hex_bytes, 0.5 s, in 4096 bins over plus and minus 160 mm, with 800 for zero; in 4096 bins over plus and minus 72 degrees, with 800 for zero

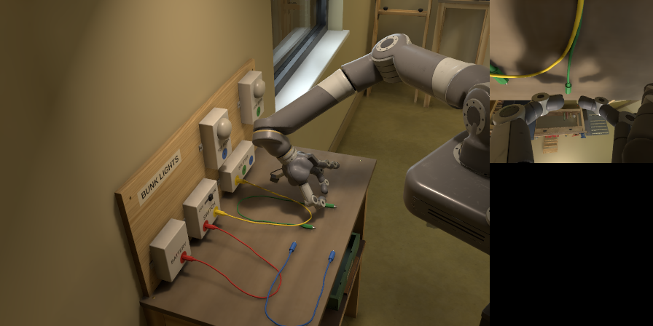R 175 939 1175, 59 81 -8, 27 -10 96, 23, tips 0 -24 158, 30 125 157, 0 22 160, -30 123 159. Camera 976, -4 56 83, 100 7 0

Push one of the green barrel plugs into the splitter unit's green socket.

8587D98AD7F57FF7EDD91800800800800800800800800800800800800
